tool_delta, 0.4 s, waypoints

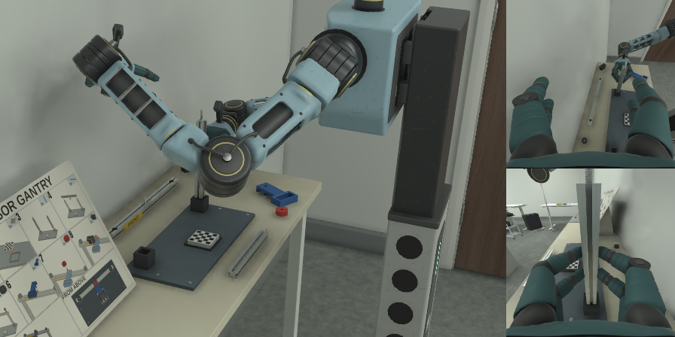R -92 767 1828, -35 14 -93, -93 1 35, 13, tips 19 -15 129, 19 14 129, -19 15 129, -19 -14 129. L -251 520 1621, 6 46 89, 99 11 -12, 112, tips 19 66 131, 19 -66 131, -19 -66 131, -19 66 131. Base. Camera 924, 2 40 92, 100 -4 0

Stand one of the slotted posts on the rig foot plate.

R494501500500500500487t500525488i500460470m500460470r500540469 L500500500500500500500 B500500500
